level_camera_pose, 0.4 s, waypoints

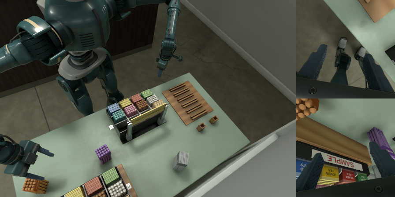R -313 758 162, 47 88 -6, 14 0 99, 76. L 171 837 749, 0 100 1, -39 0 -92, 60. Base. Camera 957, 9 83 54, 99 -10 0
R422690291547588494514500599076 L543709437500600501461500408060 B500500500

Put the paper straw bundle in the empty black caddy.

R406694279550587499501500600076
